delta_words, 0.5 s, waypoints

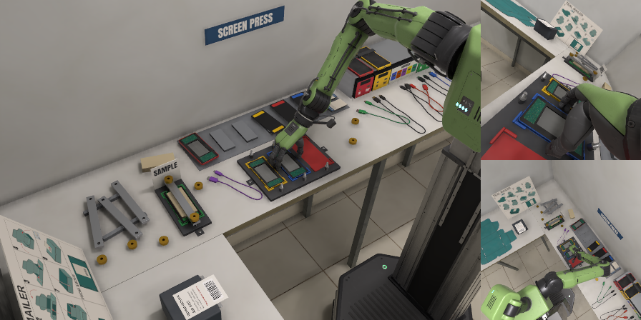R 150 1102 1120, -1 100 -1, -85 -1 -53, 74, tips 16 2 125, 24 91 126, 6 91 125, -10 42 62. Base. Camera 1128, 0 70 71, 100 1 0

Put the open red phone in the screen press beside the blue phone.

R left 21 up 30 away 2 tipaway 3 ccw 3 tipright 7 open 1t500500500i500500500m500500500r500499503 B500500500
